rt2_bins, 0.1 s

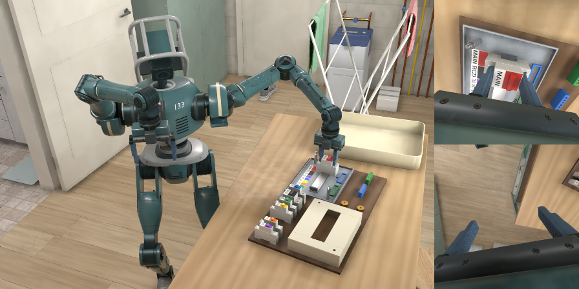R 484 -15 347, 0 0 -100, 0 100 0, 110. L 190 633 74, 0 0 -100, 57 82 0, 44. Base. Camera 1746 149 1173, -85 2 -53, 6 100 -5

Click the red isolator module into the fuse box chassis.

0 128 128 128 128 128 128 0 128 128 130 128 128 128 180 128 128 128
